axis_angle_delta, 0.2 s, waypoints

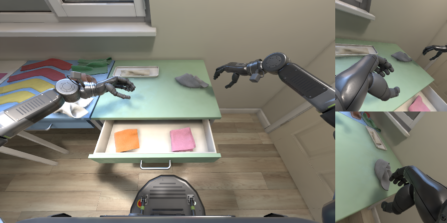R 617 -285 873, 17 17 -97, 69 68 24, 59, tips 15 10 124, 21 84 125, 4 84 125, -13 85 122, -27 86 110. L 518 174 897, -14 -86 -50, -97 21 -8, 43, tips 15 -18 124, 21 -76 125, 4 -76 125, -13 -76 122, -28 -78 110. Base. Head 0 48. Camera 129 0 1290, 58 0 -82, 0 -100 0

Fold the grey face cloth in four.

right position: 0.4 0.1 -0.5; rotation: 0.01 0.07 1.00 0.8; gripper: 6.1; thumb: 0.0 -0.1 0.0; index: 0.0 0.1 0.0; middle: 0.0 0.1 0.0; ring: 0.0 0.0 0.0; little: 0.0 0.1 0.0
left gripper: 4.2; thumb: 0.0 0.0 0.0; index: 0.0 0.0 0.0; middle: 0.0 0.0 0.0; ring: 0.0 0.0 0.0; little: 0.0 -0.1 0.0
head: -0.1 0.0
